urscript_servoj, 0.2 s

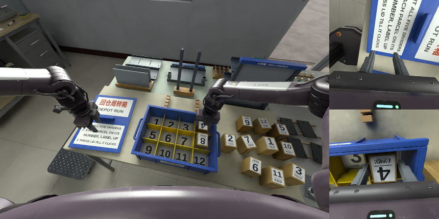R joints 88 37 -121 88 -58 0 -27, 490 -217 859, 0 0 -100, -20 -98 0, 61. L joints -53 128 27 111 -52 10 49, 433 324 963, 0 0 -100, 100 0 0, 40. Torso joints 813. Base. Head 0 54. Camera 130 1 1514, 58 0 -81, 0 -100 0
servoj([1.5424, 0.6522, -2.1142, 1.5358, -1.0043, -0.0070, -0.4793]) # right
rq_move(113) # right
servoj([-0.9239, 2.2365, 0.4631, 1.9308, -0.9123, 0.1709, 0.8622]) # left
rq_move(163) # left
set_torso([0.813])
set_base([0.000, 0.000, 0.0000])
set_head([-0.0011, 0.9427])

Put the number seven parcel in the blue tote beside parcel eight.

servoj([1.5829, 0.6763, -2.0987, 1.5779, -1.0449, 0.0028, -0.4674]) # right
servoj([-0.9230, 2.2355, 0.4626, 1.9321, -0.9125, 0.1700, 0.8622]) # left
set_base([0.000, 0.000, -0.0003])
